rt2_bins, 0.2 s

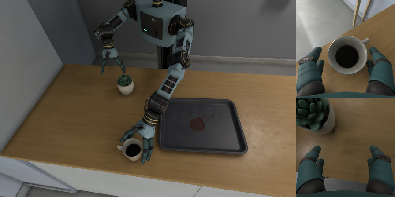R 501 41 73, 21 21 -95, 72 -69 1, 112, tips 18 -66 131, 19 66 131, -19 66 131, -19 -66 131. L 745 482 48, 67 0 -74, -1 -100 0, 112, tips 19 64 131, 19 -65 131, -19 -65 131, -19 65 131. Camera 889 745 716, -44 -47 -77, -69 73 -5

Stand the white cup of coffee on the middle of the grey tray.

0 128 128 128 128 128 128 0 128 128 128 128 128 128 128 128 128 128 128 128 127 128 128 128 128 128 0 128 128 128 128 128 128 128 128 128 128 128 128
